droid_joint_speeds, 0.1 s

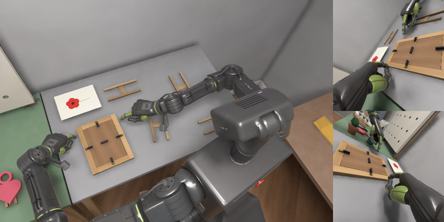R joints 65 22 -87 111 26 -57 54, 439 94 829, 18 18 -97, 68 69 26, 0, tips 33 78 95, 29 110 121, 5 40 64, -10 38 59, -22 38 54. L joints 41 74 -44 86 111 -59 -53, 475 408 841, 5 -6 -100, -64 76 -8, 0, tips 33 -78 95, 29 -110 122, 5 -40 64, -10 -38 58, -22 -37 55. Torso joints 352. Base. Camera -50 384 1908, 36 -34 -87, -59 -81 8

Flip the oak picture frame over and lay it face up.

[-0.11, 0.00, -0.04, -0.06, -0.13, 0.07, 0.01, 1.00, 0.000, 0.000, 0.000, 0.000, 0.000, 0.000, 0.000, 0.000, 0.000, 0.000, 0.000, 0.000, 0.000, 0.000, 0.000, -0.12, -0.01, -0.01, 0.00, 0.01, 0.14, -0.08, 1.00, 0.000, 0.000, 0.000, 0.000, 0.000, 0.000, 0.000, 0.000, 0.000, 0.000, 0.000, 0.000, 0.000, 0.000, 0.000, 0.000, 0.000, 0.000, 0.00]
